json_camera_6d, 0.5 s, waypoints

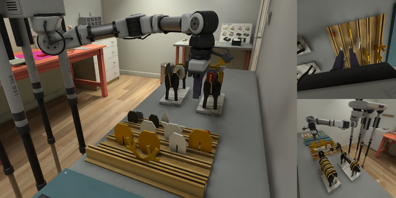R 164 -18 675, 1 91 41, -41 38 -83, 18. Base. Camera 493, -2 -91 -41
{"arm": {"position": [0.164, -0.018, 0.675], "rotation": [0.912, 0.158, -0.378, -0.409, 0.382, -0.828], "gripper": 0.018}, "base": [0.000, 0.000, 0.000]}

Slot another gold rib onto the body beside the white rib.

{"arm": {"position": [0.181, 0.070, 0.674], "rotation": [0.909, 0.159, -0.386, -0.417, 0.375, -0.828], "gripper": 0.018}, "base": [0.000, 0.000, 0.000]}
